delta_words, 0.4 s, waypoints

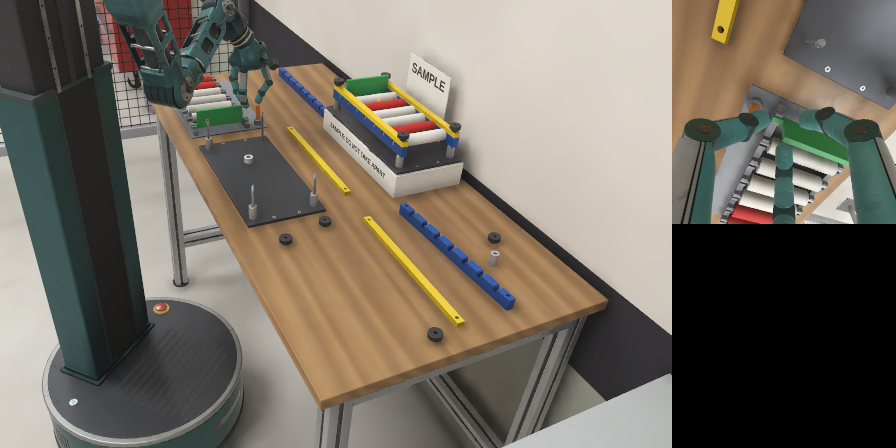R -188 668 1513, 0 100 -1, -93 -1 -38, 34, tips 0 -25 152, 22 13 152, -22 13 153. Base. Camera 756, 4 57 82, 100 -7 0

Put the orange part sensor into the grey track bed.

R right 22 down 13 away 36 tipaway 1 close 1t500501500i500500500m500500500 B500500500
